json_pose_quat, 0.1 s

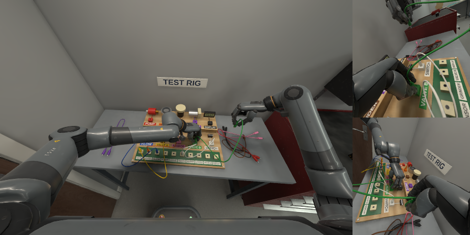R 487 -297 199, -18 22 -96, 60 79 7, 3, tips 15 35 123, 24 56 124, 6 53 124, -14 43 56. L 480 -110 57, -16 -22 -96, -52 85 -10, 8, tips 16 -33 124, 24 -58 125, 6 -58 125, -14 -43 56. Base. Head 0 49. Camera 129 -1 644, 66 0 -75, 0 -100 0
{"right": {"position": [0.487, -0.297, 0.199], "rotation": [0.119, -0.311, -0.940, -0.077], "gripper": 0.003, "thumb": [0.015, 0.035, 0.123], "index": [0.024, 0.056, 0.124], "middle": [0.006, 0.053, 0.124], "ring": [-0.014, 0.043, 0.056]}, "left": {"position": [0.480, -0.110, 0.057], "rotation": [0.108, 0.260, -0.956, 0.083], "gripper": 0.008, "thumb": [0.016, -0.033, 0.124], "index": [0.024, -0.058, 0.125], "middle": [0.006, -0.058, 0.125], "ring": [-0.014, -0.043, 0.056]}, "base": [0.000, 0.000, 0.000], "head": [0.000, 0.849]}

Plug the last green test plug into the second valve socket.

{"right": {"position": [0.491, -0.249, 0.196], "rotation": [0.134, -0.300, -0.942, -0.070], "gripper": 0.000, "thumb": [0.018, 0.053, 0.117], "index": [0.023, 0.043, 0.119], "middle": [0.006, 0.049, 0.122], "ring": [-0.013, 0.043, 0.056]}, "left": {"position": [0.483, -0.108, 0.072], "gripper": 0.020, "thumb": [0.016, -0.026, 0.123], "index": [0.025, -0.068, 0.125], "middle": [0.006, -0.066, 0.124], "ring": [-0.014, -0.042, 0.060]}}
